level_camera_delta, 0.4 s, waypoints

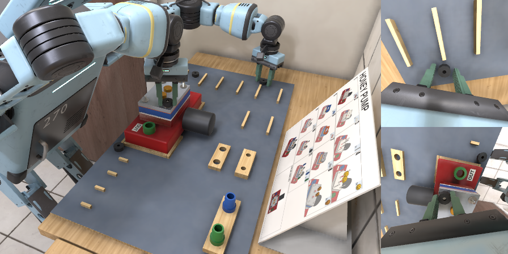R -58 485 731, 0 100 0, -100 0 -3, 29. L 291 600 1052, 0 100 0, -70 0 72, 42. Base. Camera 626, 1 62 78, 100 -1 0

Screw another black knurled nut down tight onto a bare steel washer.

R500500500500501500513 L500500500500500500480 B500500500
